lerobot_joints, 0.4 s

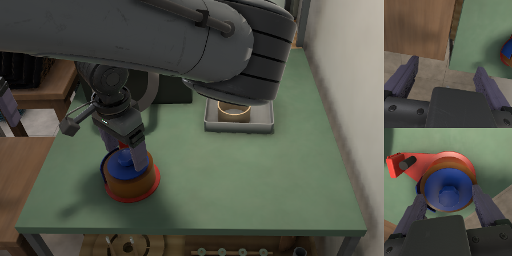R joints 40 49 -66 97 -76 -32 164, 396 -274 865, 0 0 -100, -61 -79 -1, 78. L joints 10 -7 -38 101 1 -113 37, 392 -27 971, 0 0 -100, 0 -100 0, 94. Torso joints 551. Camera -97 -463 1397, 73 7 -68, 4 -100 -6
{"right_j1.pos": 40.1, "right_j2.pos": 48.9, "right_j3.pos": -66.2, "right_j4.pos": 97.0, "right_j5.pos": -75.6, "right_j6.pos": -32.1, "right_j7.pos": 164.3, "right_grip.pos": 83, "left_j1.pos": 9.7, "left_j2.pos": -7.0, "left_j3.pos": -37.7, "left_j4.pos": 100.9, "left_j5.pos": 1.1, "left_j6.pos": -112.8, "left_j7.pos": 37.2, "left_grip.pos": 100, "t1.pos": 550.7}

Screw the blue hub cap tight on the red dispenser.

{"right_j1.pos": 50.9, "right_j2.pos": 55.7, "right_j3.pos": -73.6, "right_j4.pos": 104.5, "right_j5.pos": -78.5, "right_j6.pos": -24.5, "right_j7.pos": 170.5, "right_grip.pos": 100, "left_j1.pos": 9.6, "left_j2.pos": -6.9, "left_j3.pos": -37.7, "left_j4.pos": 101.0, "left_j5.pos": 1.1, "left_j6.pos": -112.8, "left_j7.pos": 37.2, "left_grip.pos": 100, "t1.pos": 550.6}
